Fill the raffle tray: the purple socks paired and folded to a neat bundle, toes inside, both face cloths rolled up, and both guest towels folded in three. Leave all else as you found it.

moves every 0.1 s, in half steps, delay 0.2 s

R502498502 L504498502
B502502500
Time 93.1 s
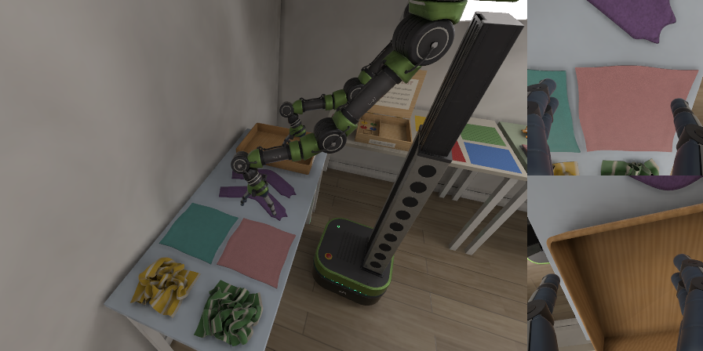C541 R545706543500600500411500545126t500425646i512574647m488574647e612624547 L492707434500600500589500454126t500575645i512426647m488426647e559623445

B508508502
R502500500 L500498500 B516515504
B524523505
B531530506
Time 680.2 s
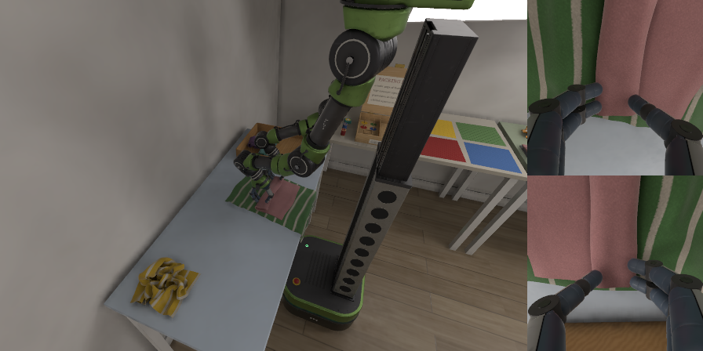C541 R519727506504600499407504537029t500477646i512522646m488524647e580635509 L498727464504600498593496463027t500523645i512478647m488478646e540634420

R521520492506500515500 L521520492506500515500
R511520495506500515500t500499500 L512520497508500515500
R506518497506500515500 L506520497508500515500
R504512500503500512500 L504512498505500511500
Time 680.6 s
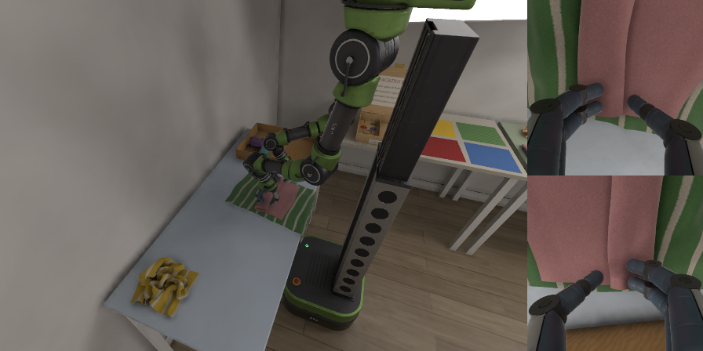C541 R523729504495600503407494537027t500477645i512521646m488522647e589636508 L503729462495600502593506463027t500523646i512479647m488479647e547636414

hold
L502500500
hold
hold
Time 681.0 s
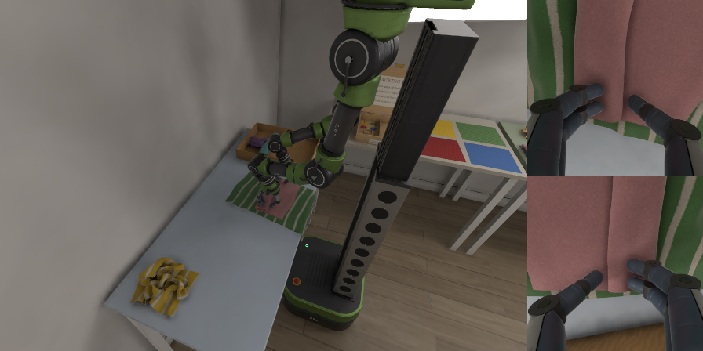C541 R524731504489599505408488537027t500477645i512521646m488521647e591636508 L503731462489599505592512464027t500523646i512479647m488479647e549636412

R500502500502500504500t500505500i500496500m500495500 L500502500500500504500t500494500i500506500m500506500
R498504498503500506500 L500504500503500506500
R498504498503500510500t500505500i500496500m500495500 L498504500503502508500t500494500i500506500m500506500
R496502500503500510500t500505500i500496500m500495500 L498502500503502510500t500494500i500506500m500506500
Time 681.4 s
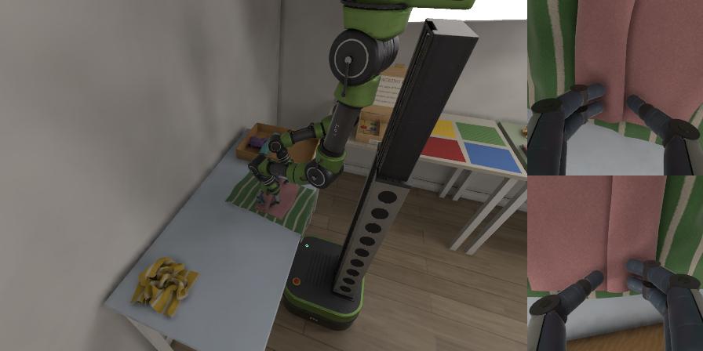C541 R523732504487599505408486537021t500481645i512519646m488518647e592636508 L503732462487599505592514464019t500519646i512482647m488482647e549636412

R496500502505500511500t500505500i500496500m500495500 L496500500503500512500t500494500i500506500m500506500
R496498502506500513500t500505500i500496500m500494500 L496500500506500513500t500494500i500506500m500506500
R498498500506500517500t500505500i500496500m500494500 L498500500508500517500t500494499i500507499m500507499
R498500500508500521500t500506499i500495500m500493499 L498500500508500521500t500494499i500507499m500507499
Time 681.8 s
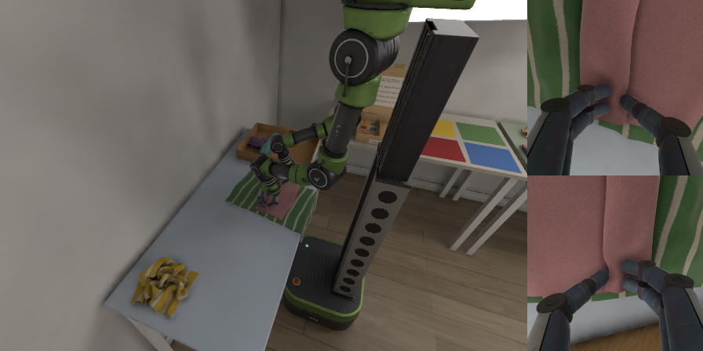C541 R522732504481598508409479536013t500485646i512515646m488515647e595636508 L502732463481598507591520464007t500513646i512488647m488488647e551636410

R498500500511500527500t500502499i500495500m500492499 L500500500511500527500t500493499i500507499m500507499
R500500500514500533500i500495500m500492499 L500500500514500533500t500498499i500507499m500507499
R502500500514500537500i500495500m500493499 L502500500514500537500i500508499m500508499
R504498500514498537500i500495500m500493499 L502500498514500537500i500508499m500508499
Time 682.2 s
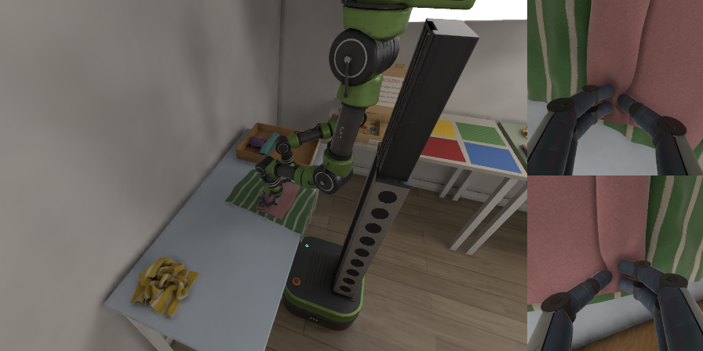C541 R521732505467593514413464534005t500487646i512510647m488509648e602636508 L501732463467594513587535465002t500511647i512491648m488491648e557636404

R504498498509498527500i500494500m500493499 L502500500511500527500t500493497i500505497m500505497
Ri500494500 L502500500t500486495i500509495m500509495
R500500500i500494500 Lt500481492i500514493m500513493
Rt500507497i500495497m500493496 Lt500481491i500515493m500514493
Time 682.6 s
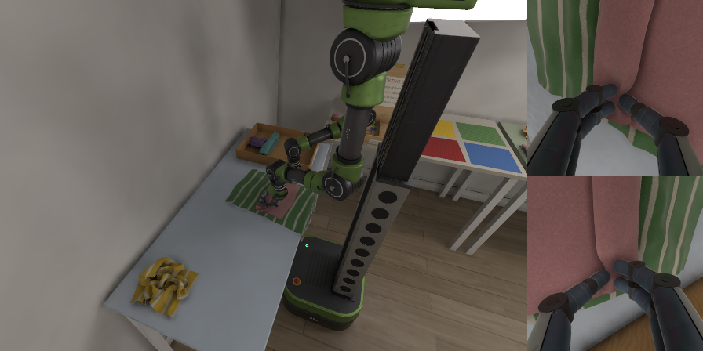C541 R521732504452586519420448531002t500485646i512505647m488505648e610636510 L501732463452586519580551468000t500511646i512494648m488494647e562636398

Rt500514494i500491495m500488494
Rt500519492i500489493m500484492
hold
hold
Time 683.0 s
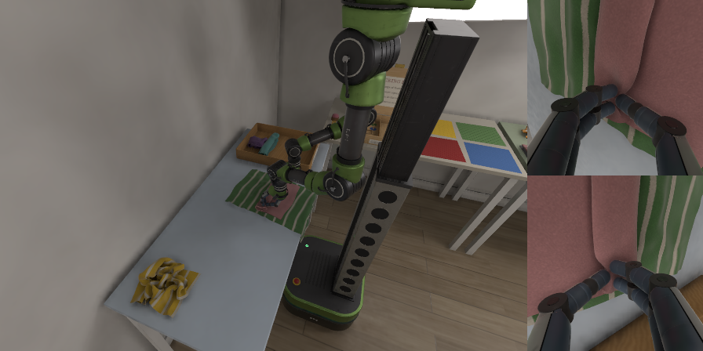C541 R521732505451585519420448531000t500486645i512502646m488504647e610635510 L501732463452586519579552468000t500509645i512494647m488494647e562636398

R498496500500502504500 L498496500500500504500
R496492502501502506500 L494492501503500506500
R489490505 L486490504503500506500
R481492508 L481492506
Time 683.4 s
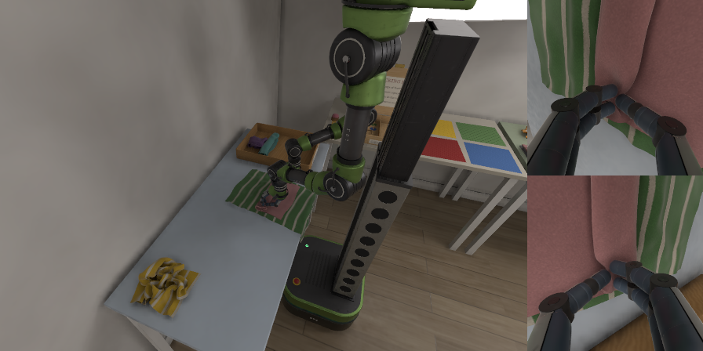C541 R521731505450585520421447531000t500487645i512503646m488504648e611635510 L501731463450585520579553468000t500509645i512495647m488494647e562636397

R475496509 L475496509m500514493
R475500509 L473500511
R475504509499500494500 L475502511497500494500
R479504508497500490500 L479504508495500491500
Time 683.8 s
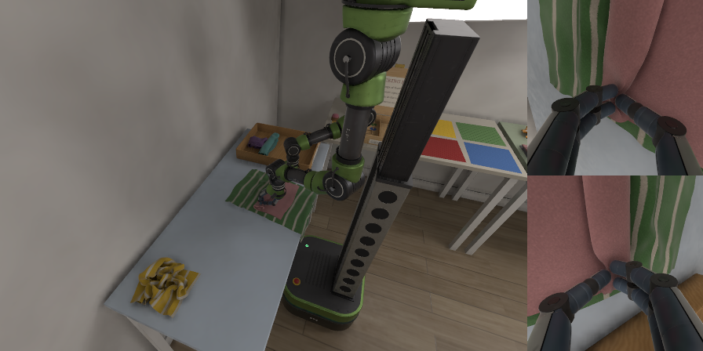C541 R517730506450584520422446531000t500487645i512503646m488504647e608636509 L497730465449584520578555469000t500509645i512495647m488494647e561636399

R487504506
hold
R500500500500500498500 L500502500500500498500
hold
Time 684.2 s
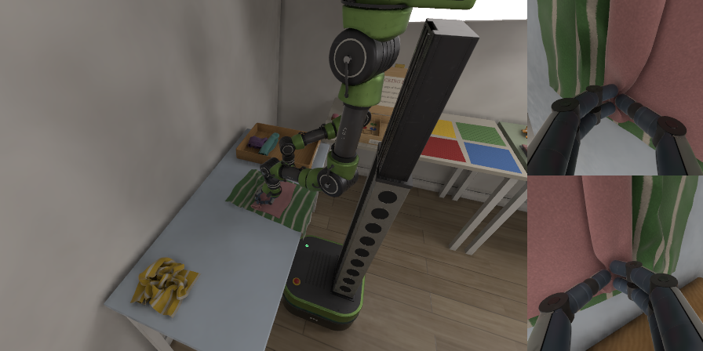C541 R514731507453586518420450532000t500487645i512503646m488504647e604636508 L494731466453586518580551468000t500509645i512495647m488494647e558636403

hold
L500500500
hold
hold
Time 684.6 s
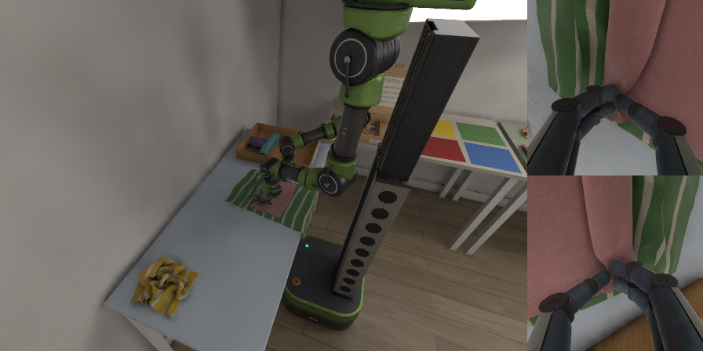C541 R514731507454587519420450532000t500487645i512503646m488504647e603636508 L494731466453586519580550468000t500509645i512495647m488494647e558636403

hold
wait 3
R500492500 L502494500
R500486500 L502490500
R500482500 L502484500
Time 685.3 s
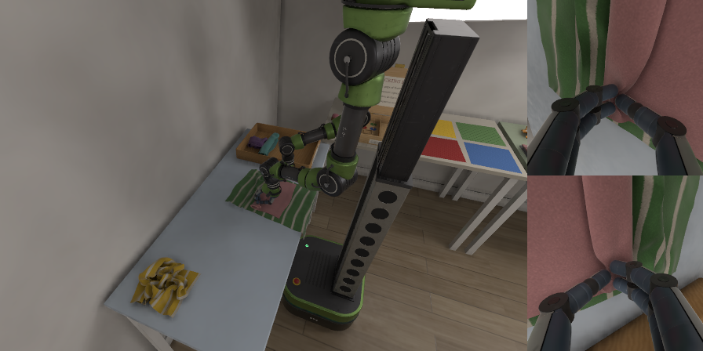C541 R514731507454587519420450532000t500487645i512503646m488504647e604636508 L494731466453587519580550468000t500509645i512495647m488494647e558636403

R500482500 L500484500
L500486500
hold
R502496500
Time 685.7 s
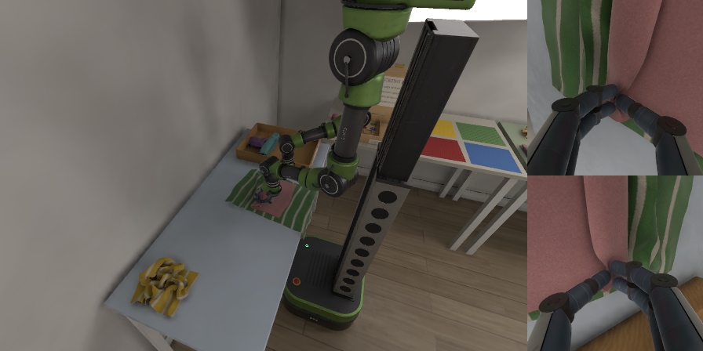C541 R514728507454587519420450532000t500487645i512503646m488504647e605636508 L494728466453587519580550468000t500509645i512495647m488494647e559636402

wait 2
R502500500
R500498502 L502498498
R494496505 L500494498500498498500
R489494505 L496492498
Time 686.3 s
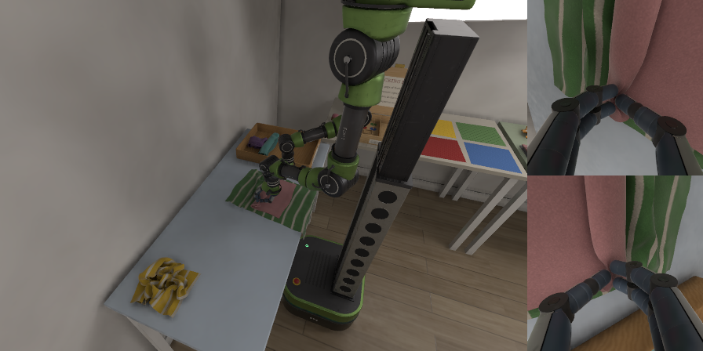C541 R514728508454587519420450532000t500487645i512503646m488504647e605636508 L494728466453587519580550468000t500509645i512495647m488494647e559636402

R485494508 L490492501
R481496510 L486496504
R479496510 L484498504
R481498508 L488498501
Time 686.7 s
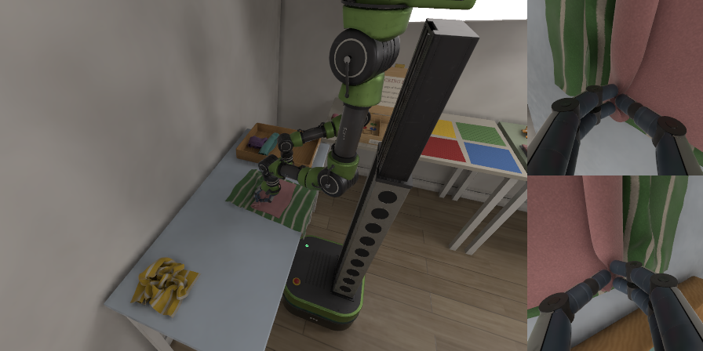C541 R512727509454587519420450532000t500487645i512503646m488504647e603636508 L493727466454587518581549468000t500509645i512495647m488494647e558636403

hold
hold
hold
R502498500
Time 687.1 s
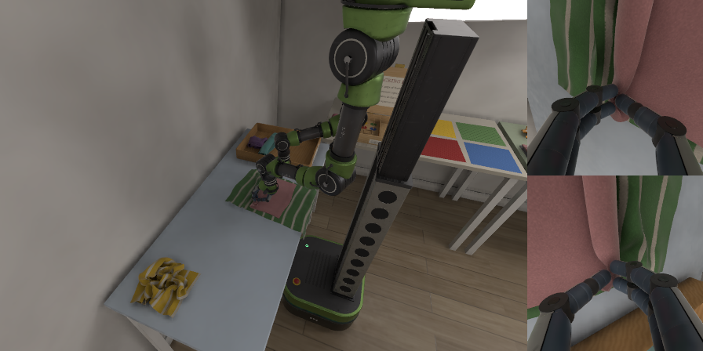C541 R509727510454587518420450532000t500487645i512503646m488504647e600636508 L490727466454587518581549468000t500509645i512495647m488494647e557636404

L502500500
hold
R502504500500500498500 L500506500500502500500
R502510500500498496500 L502510500500502498500
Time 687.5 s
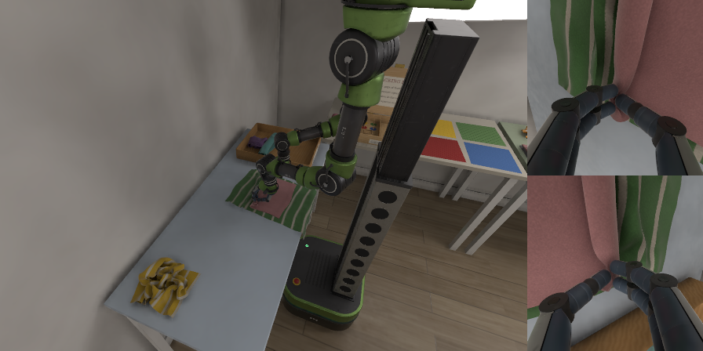C541 R509727510454587519420450532000t500487645i512503646m488504647e600636508 L491727466454587518581549468000t500509645i512495647m488494647e557636404

R502514500497498492500 L502514500498502496500
R502514500497500490500 L502514500497500492500
R502512500495500489500 L502514500495500489500
R502510500494500487500 L502510500494500487500
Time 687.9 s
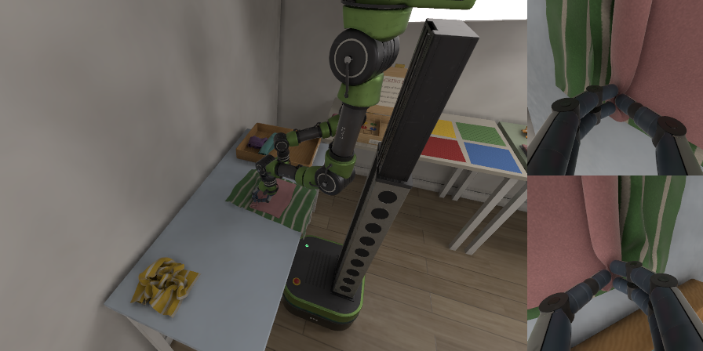C541 R509729510456588517418453532000t500487645i512503646m488504647e598636508 L491729466456588518581548467000t500509645i512495647m488494647e556636406

hold
Rm500485493 L502502500499500494500
R502500498500500498500
hold
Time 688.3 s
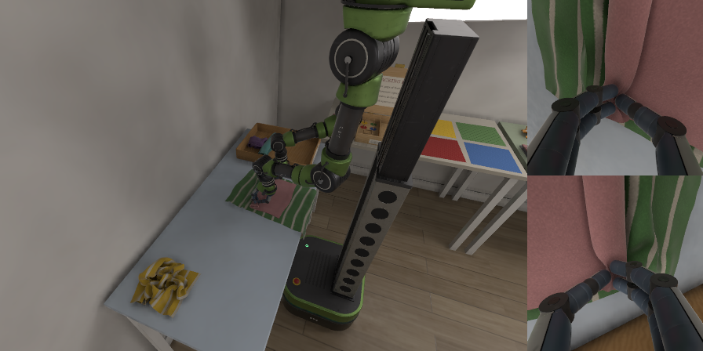C541 R509731510462591515415459533000t500487645i512503646m488504647e594636508 L491731466461591516584542466000t500509645i512495647m488494647e553636408

hold
hold
R502500500500500496500t500515493i500491495m500488493 L500498498498500496500t500486493i500511494m500511494
R502500500497502492500t500506497i500502499m500499497 L498498498495498493500t500496497i500501497m500501497
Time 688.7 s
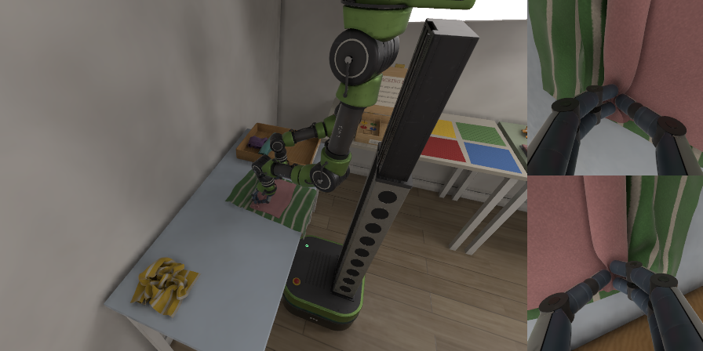C541 R509731510462591515415459533000t500487645i512503646m488504648e594636508 L491731466462591516585541466000t500509645i512495647m488494647e553636408

R500498500495502491500t500496499i500513500m500512499 L498498500495498491500t500508499i500489499m500489499
R500498500495500489500t500491501i500516501m500516500 L498498500495500489500t500513501i500486500m500486500
R500498500495500489500t500490501i500515501m500516500 L500500500494500487500t500514502i500485501m500486501
R500498500494500485500t500494501i500508501m500509500 L502498500494500485500t500507501i500492501m500492501
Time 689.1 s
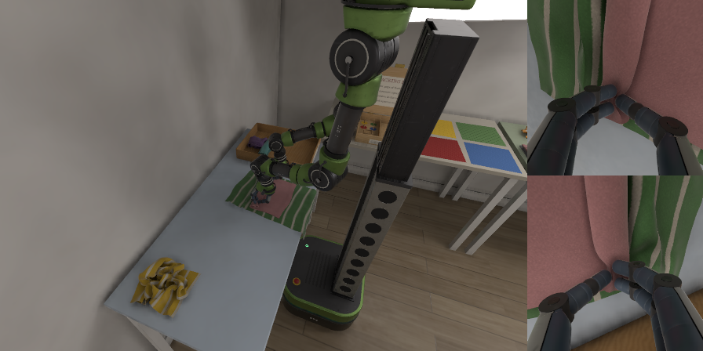C541 R509731510466593514414463535007t500486644i512510646m488510646e591636508 L491731466466593513586537466006t500512644i512490646m488489646e551636411

R504500500494500483500t500498500i500503500m500503500 L502498500494500483500t500502500i500497500m500498500
R504500500494500481500 L506500497492500481500
R506500497492500479500 L506500497492500479500
R506498497492500479500 L508500497491500477500
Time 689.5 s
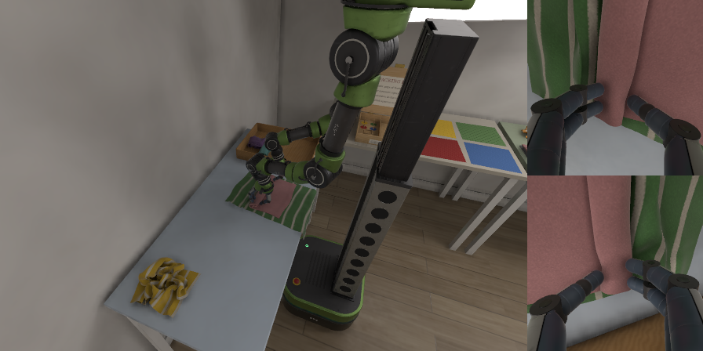C541 R510731510475596510411473536026t500478645i512520647m488521646e586636508 L491731466474596510589527465025t500522646i512479647m488479647e546636414

R506498497491500477500 L506498497491500477500
R506498497491500477500 L506496497492500479500
R506496497491500477500 L506496497491500477500
R506494497491500475500 L506494499489500475500
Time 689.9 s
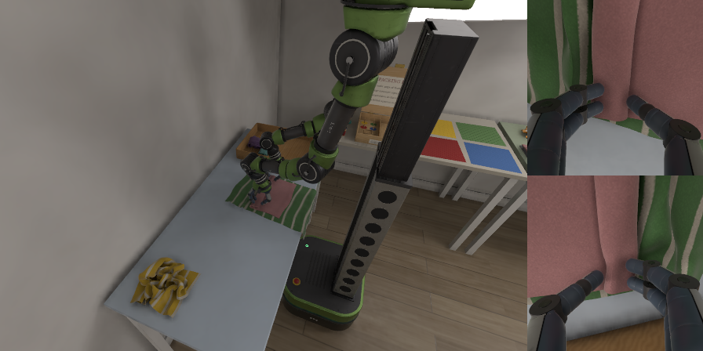C541 R511731510487599505408486537026t500478645i512521647m488521647e578635509 L492731466487599505592514463025t500522646i512479647m488479646e540634419

R504494498489500473500 L504494500489500473500
R502494500489500473500 L502494500489500473500
hold
R500496500497500490500 L500496500497500490500
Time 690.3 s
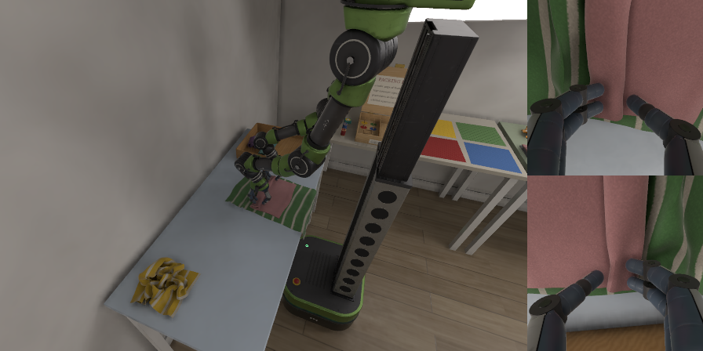C541 R512730509502600499407502537026t500478645i512521647m488521647e568632510 L493730465502600499593498463025t500522646i512479647m488479646e532631425

hold
hold
L504498498
hold
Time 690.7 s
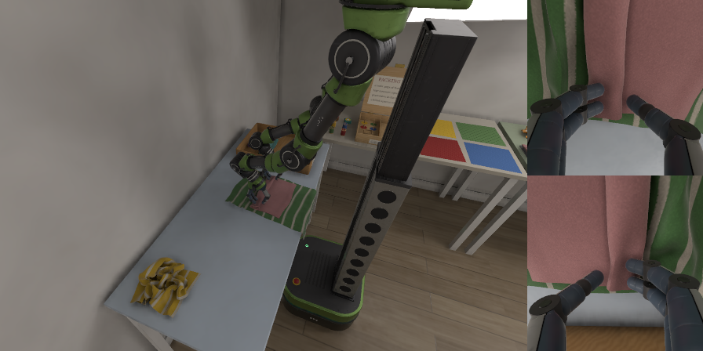C541 R511730509508600497407509537026t500478645i512521647m488521647e564631511 L493730465508600497593491463025t500522646i512479647m488479646e529630427

hold
R498494502495500491500t500502500i500497500m500498500 L498494500495500489500t500497500i500503500m500502500
R494490503492500479500t500505500i500495500m500495500 L496490502492500479500t500495500i500505500m500505500
R490488503491500475500i500495500 L491486505491500477500t500495500i500505500
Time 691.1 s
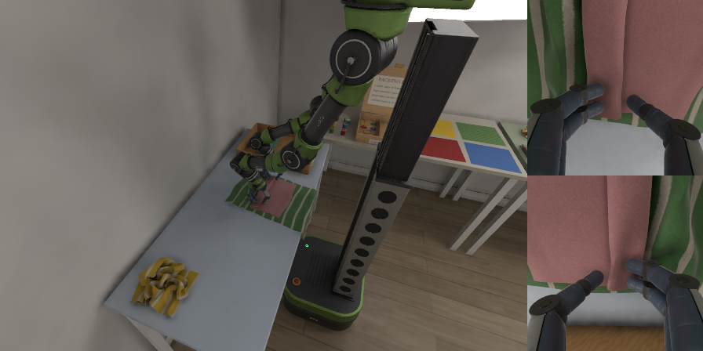C541 R512730509509600497407509537025t500478645i512521647m488521647e563630511 L493730465508600497593491463025t500522646i512479647m488480646e528629428

R488486503492500479500t500505500i500495500m500495500 L488488503492500481500t500495500i500505500m500505500
R490490503t500505500i500495500m500495500 L490490503494500487500t500495500i500505500m500505500
R492492503t500505500i500495500m500495500 L492492501t500495500i500505500m500505500
R496496502t500502500i500499500m500498500 L496494500500500500500t500499500i500501500m500501500
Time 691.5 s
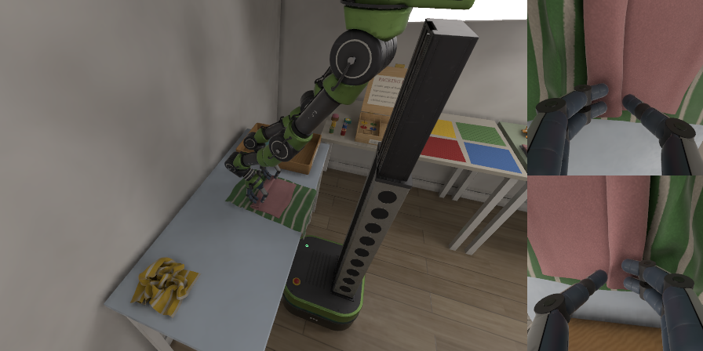C541 R510728510521597492409523536014t500484645i512515647m488516647e549623513 L491728466521597492591478464013t500516646i512485647m488485646e515620437

R496498502502500504500t500504499i500496499m500497499 L496498500502500504500t500495498i500504499m500503499
R494502503503500508500t500502500i500498500m500498500 L496502500503500510500t500498500i500502500m500502500
R496504502506500513500t500505498i500496499m500496499 L496502500506500515500t500495499i500504499m500504499
R498506500509500525500t500509496i500492497m500492497 L500506500509500525500t500492496i500507497m500507497
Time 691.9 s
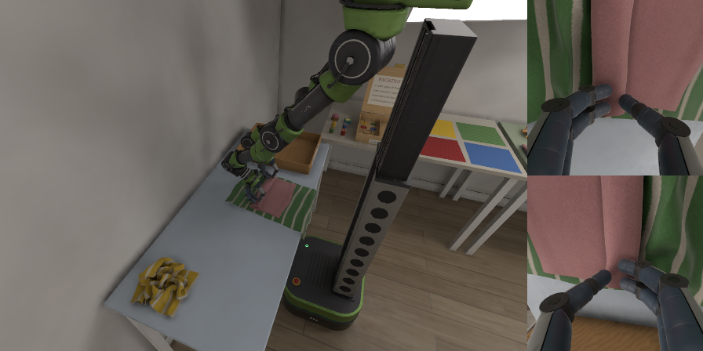C541 R508728510521597492410523536006t500488645i512511646m488512646e547622513 L490728467521597491590477464005t500511645i512489646m488489646e513619439

R506508497514500535500t500499500i500501500m500500501 L506506497514500533500t500501500i500500501m500500501
R510506497517500540500t500496502i500503501m500502501 L510506497517500540500t500504502i500498501
R512504497517500542500 L511504495517500540500m500497502
R508502497512500531500 L508502497512500531500
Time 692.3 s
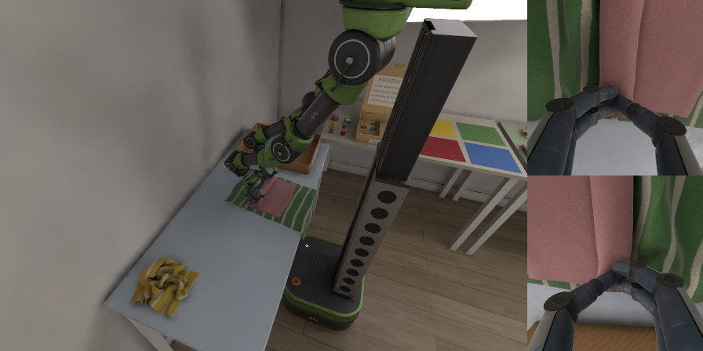C541 R507730511507600497407507537000t500492643i512507645m488508646e564631511 L489730467507600497593493463000t500507643i512492646m488492646e529630428

hold
hold
hold
hold
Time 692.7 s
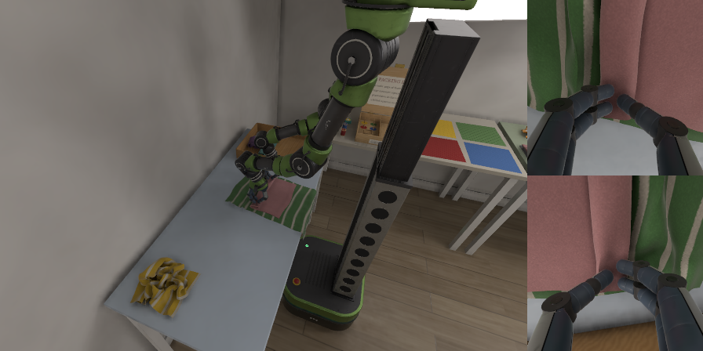C541 R509730510490599504408490537004t500489645i512510646m488510646e574634509 L490730467490599504592510463003t500511646i512490647m488490647e537633421

hold
hold
R504500500503500512500t500490500i500509500m500509500 L504500498505500509500t500508500i500492500m500492500
R502500500508500521500t500486500i500510500m500510500 L502500498508500521500t500510500i500490500m500490500
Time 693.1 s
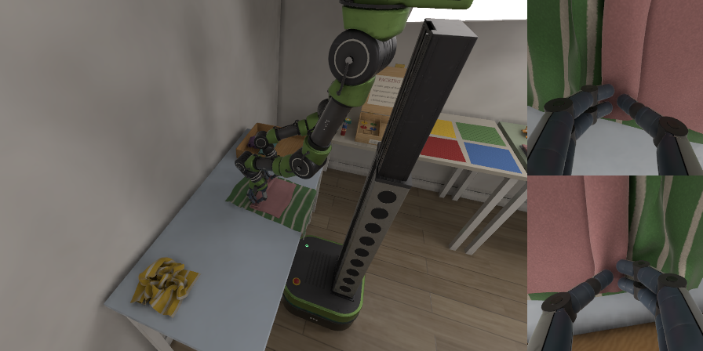C541 R508730511490599504408490537004t500489645i512510646m488510646e574634509 L489730467490599504592510463003t500511646i512490647m488490647e537633421

R502500500514500533500t500486500 L502500500514500533500i500491500
R502496500514500537500t500491500 L502496500514500537500t500506500m500495500
R500494500512500531500 L502494500514500531500
R498494502508500521500 L498494500508500521500t500503500
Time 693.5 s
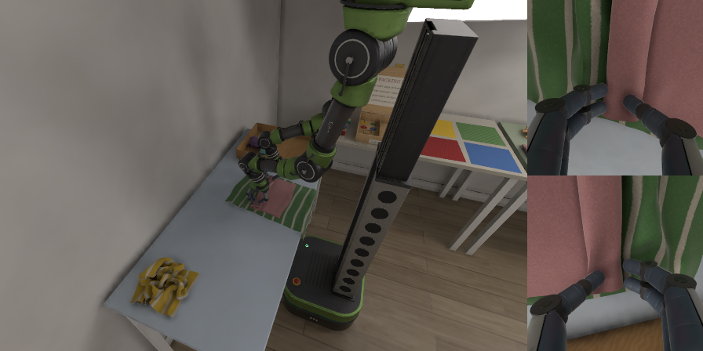C541 R508730511478597509410476536026t500476645i512519646m488519646e584636508 L489730467478597509590524464021t500519645i512481647m488481647e545635415

R494496503503500508500t500500501 L494496503503500508500
R492500503498500496500t500501501 L492498503498500496500
R490502503492500481500t500503500 L492502503494500481500
R492506503488500469500t500503500 L492504503488500469500
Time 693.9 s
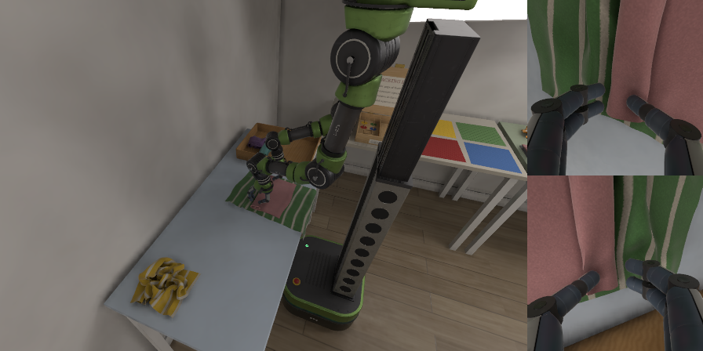C541 R507729511468594513413465535029t500474645i512520646m488520646e588636508 L489729467468594513587535465025t500523645i512480647m488480647e548636413

R492506503486500461500t500503500 L492504503486500461500t500499500
R494506503483500458500t500503500 L494506503483500458500
R494506503483500458500t500503500 L494506503483500458500
R496506500483500458500 L494506503483500458500t500499500
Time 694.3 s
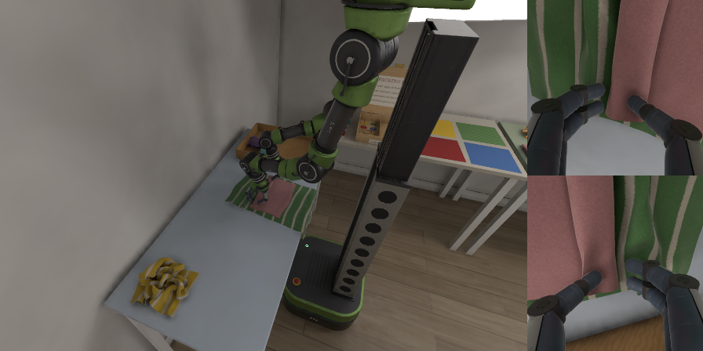C541 R506731512485599506408483536026t500477646i512520646m488520646e573633510 L487730468485599506592517464025t500522645i512480647m488480647e536633422

R496504502486500463500t500502500 L496506500488498463500
R498502500487500471500 L500502500493498473500
R500500500490500481500 L502500498496498484500
R504498500495500491500
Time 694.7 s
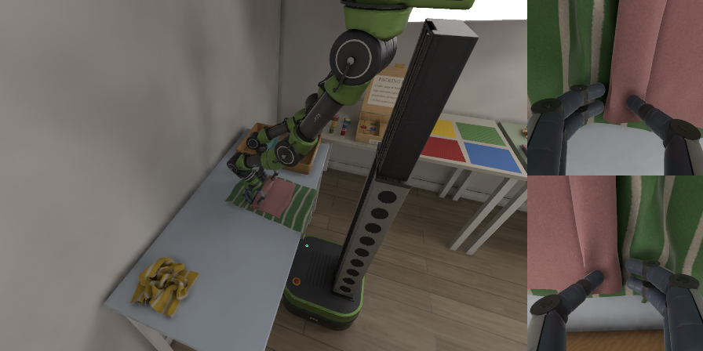C541 R505732512508600496407509537024t500479646i512520646m488520646e551624513 L487732468508600498593492464024t500521645i512480647m488480647e518623435

L506496497
hold
hold
Lt500500501
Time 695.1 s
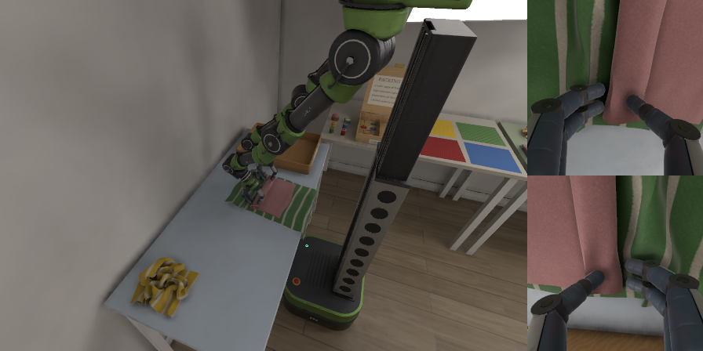C541 R505732512514599493408516536023t500480646i512520646m488520646e543619514 L487732468513599497592487464024t500521645i512480647m488480647e514620438

L502498498
Rt500505500i500496500m500496500 Lt500496500i500504500m500505500
R504498498500502500500i500495500m500495500 L504498498500500498500t500494500i500505500
R508498497t500505500 L506498497t500494500i500505500m500505500
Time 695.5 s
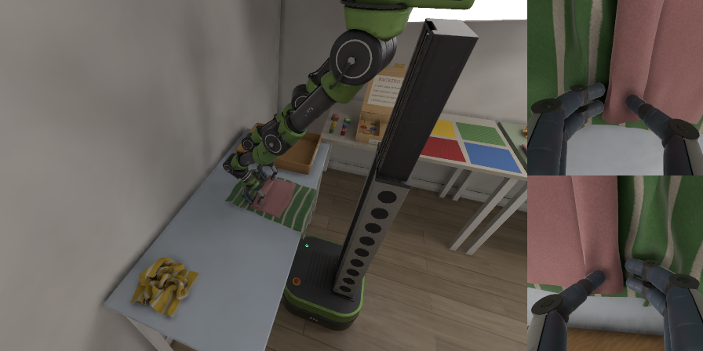C541 R505732512514599493408516536023t500480646i512520646m488520646e543619514 L487732468513599497592487464023t500521646i512480647m488480647e514620438

R510496497500502498500t500506500i500495500m500495500 L506496497500500498500t500494500i500505500m500506500
R510496497t500506500i500495500m500495500 L508496497500500498500t500494500i500505500m500506500
R509494495502500498500t500506500i500495500m500495500 L510496497498502498500t500493500i500505500m500506500
R509496495502498500500t500506500i500495500m500495500 L510496497t500493500i500505500m500506500
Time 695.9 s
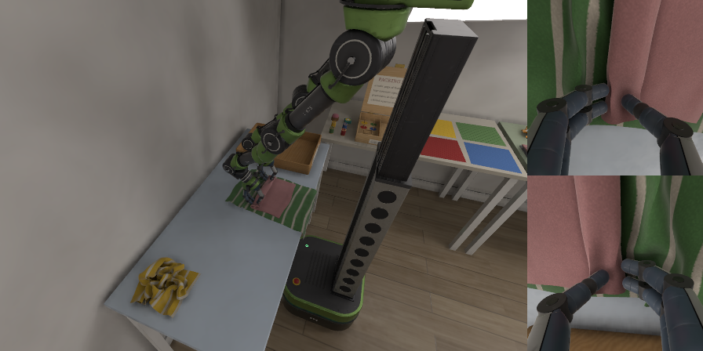C541 R506732511515599493409516537011t500486646i512514647m488514647e544620514 L487732468514599496592486464011t500514646i512486647m488486647e513619438

R509496495505498507500t500506500i500495500m500495500 L510496497499502506500t500493499i500506500m500506499
R512496497508498515500t500507499i500494499m500494499 L511494495504500514500t500493499i500506500m500507499
R514494496509500523500t500503499i500493499m500493499 L515494492506500521500t500492499i500507499m500507499
R516494496511500525500i500493499m500492499 L515492492509500525500t500497499i500508499m500507499
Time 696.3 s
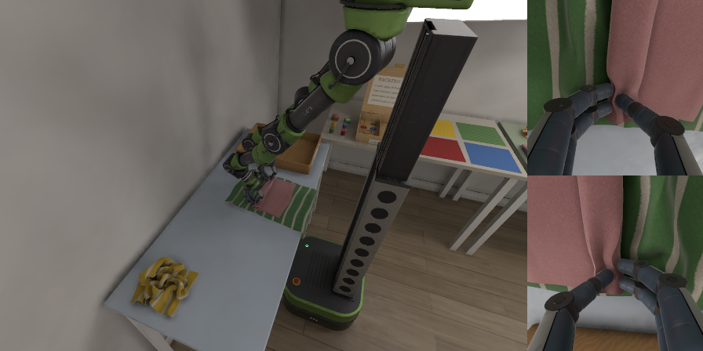C541 R507732511513599495408514537003t500490647i512511647m488511648e552625512 L488732468513599495592486463001t500509647i512490648m488491647e518623435

R513496494511500527500i500498499m500492499 L511494493511500525500t500495498i500504498m500504498
R510496497511500527500m500491499 L507498495511500525500t500489495i500508496m500508496
R506498497509500527500t500507497i500495498m500495497 L506498495509500525500t500483492i500512494m500512494
R504498498506500519500t500513494i500489496m500491495 L506498497506500521500t500478489i500516493m500517493
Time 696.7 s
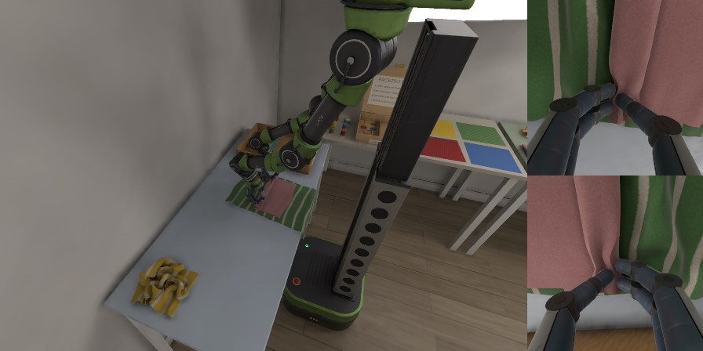C541 R508731510499600501407499537002t500490647i512510648m488508649e569632510 L490731467499600501593501463000t500508647i512492648m488492648e532631425

Rt500518491i500485494m500487493 Lt500479489
R502498500t500520490i500484493m500484492
hold
Rm500485493 Lm500516492
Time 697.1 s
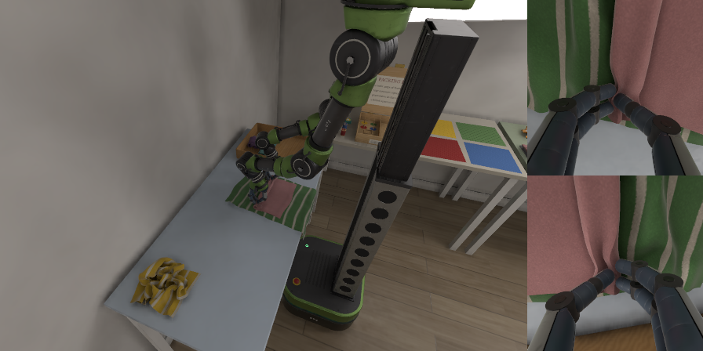C541 R509731510489599505408488537000t500491646i512509647m488507648e576634509 L490731466488599504592512464000t500507647i512492647m488492648e539634420

hold
hold
hold
R506496497506500515500 L504496498506500513500
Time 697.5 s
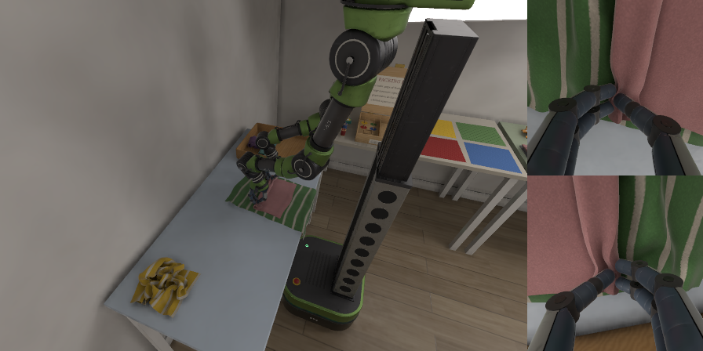C541 R509731510489599505408488537000t500491646i512509647m488507648e576634509 L490731466488599504592513464000t500507647i512492647m488493648e539634420

R508492497514500531500 L508490497511502527500
R513488494517500540500 L513486494516502538500
R517484494517500544500 L519484494517500544500
R521484492517500544500 L521484492517500544500
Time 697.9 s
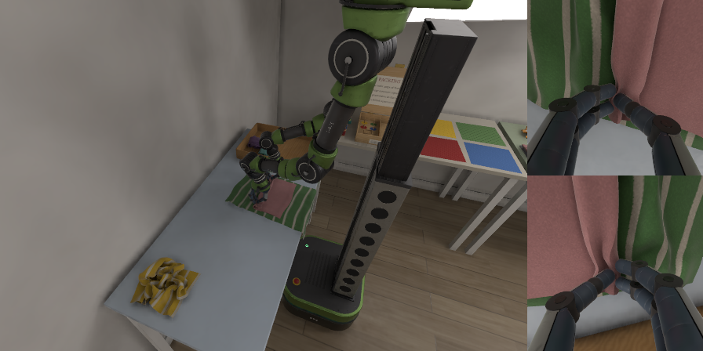C541 R509730510476597510410474536000t500491646i512509648m488507648e586636508 L490730466477597509590525464000t500506647i512492648m488492648e546636414

R523488491517500544500 L523488491519500544500
R525492491517500542500 L525492491519500542500
R527496489515498541500 L527496489517500540500
R529502489514498539500t500518491 L529500489514500539500
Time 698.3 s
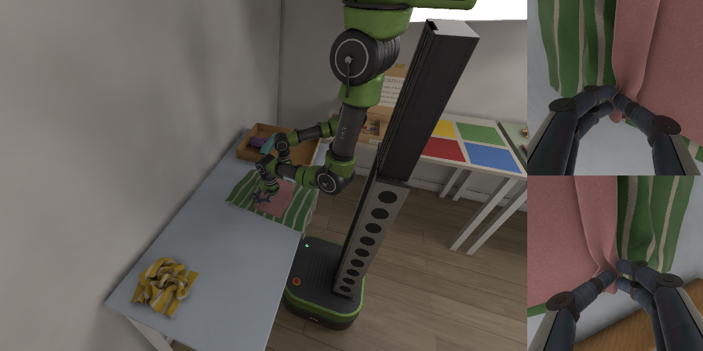C541 R512728509453586520420449532000t500492646i512509648m488507648e603636508 L494727465453586519580551468000t500506646i512492648m488492648e559636402

R529506489512500535500 L529506487514500535500
R521504492509500525500 L521506492511500523500
hold
L504500500
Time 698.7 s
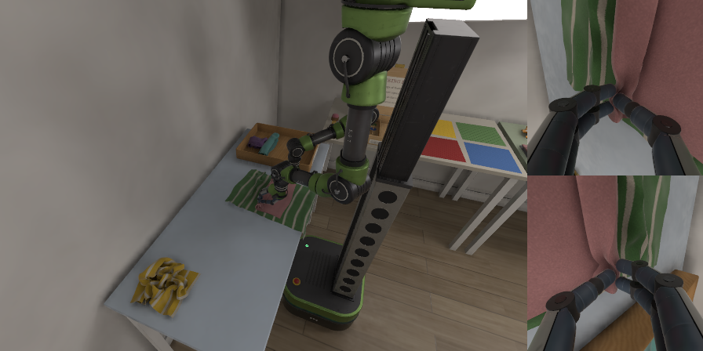C541 R516728507437573526432431527000t500492646i512510648m488507648e614635511 L498728463437573525568568473000t500506646i512492648m488492648e565635392

hold
hold
R502500500
R502500500 L502500498500500502500
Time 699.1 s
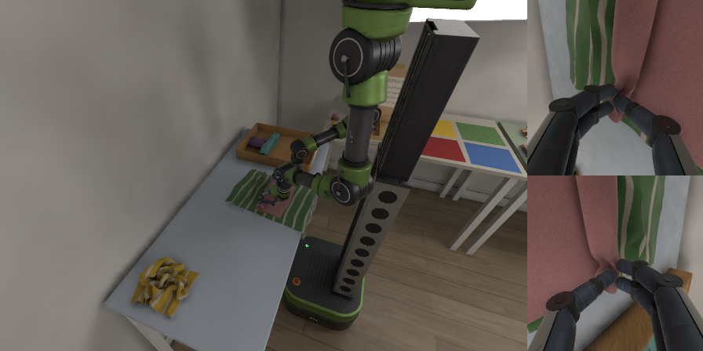C541 R516728507435571526434430526000t500492646i512510648m488507648e615635511 L498728464436572526567569474000t500506646i512492648m488492648e566635391

R498500502501500506500 L498498500503500508500
R493500505503500512500 L492500501506500515500
R491502505506500515500 L488502503506500519500
R490506503506500517500 L488506503506500517500
